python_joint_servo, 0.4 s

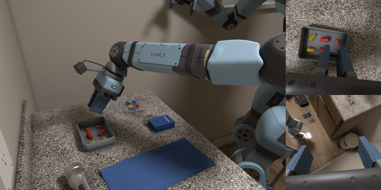R joints 38 21 -34 111 -102 89 -61, 518 -60 317, -7 73 -68, 87 38 32, 94. L joints 26 52 -35 86 25 -71 -111, 633 574 91, 40 39 -83, 70 -71 0, 18. Torso joints 495. Camera 279 1070 407, 34 -84 -43, -93 -36 -3
right.servo_j([0.658, 0.375, -0.587, 1.942, -1.785, 1.560, -1.064])
right.gripper.move(0.094)
left.servo_j([0.448, 0.912, -0.604, 1.509, 0.444, -1.236, -1.943])
left.gripper.move(0.018)
torso.move(0.495)

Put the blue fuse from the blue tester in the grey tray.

left.servo_j([0.512, 0.847, -0.605, 1.313, 0.657, -1.253, -2.115])
left.gripper.move(0.000)
